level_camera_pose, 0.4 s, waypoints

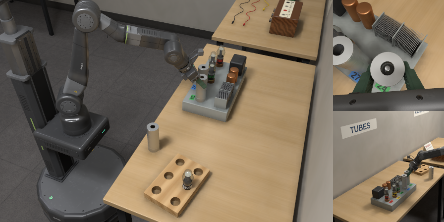R 156 867 1178, 59 79 16, 26 0 -97, 48. Base. Camera 1029, 0 66 75, 100 1 0
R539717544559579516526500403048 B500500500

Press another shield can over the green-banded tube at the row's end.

R539720544558580516526500403038
